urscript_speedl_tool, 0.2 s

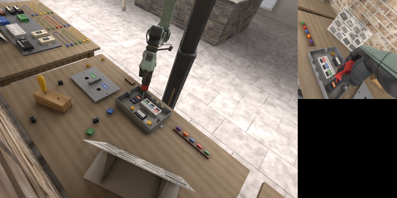R 96 630 768, -1 100 2, -23 1 -97, 36, tips 17 27 148, 31 81 150, 9 83 150, -14 51 67. Base. Camera 835, 12 71 70, 99 -17 0

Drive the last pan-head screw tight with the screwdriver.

speedl(in_tool([-0.001, 0.001, 0.022, 0.00, 0.00, 0.00]), a=5)
rq_move(209)
set_thumb([0.000, 0.000, 0.000])
set_index([0.000, 0.000, 0.000])
set_middle([0.000, 0.000, 0.000])
set_ring([0.000, 0.000, 0.000])
set_base([0.000, 0.000, 0.00])
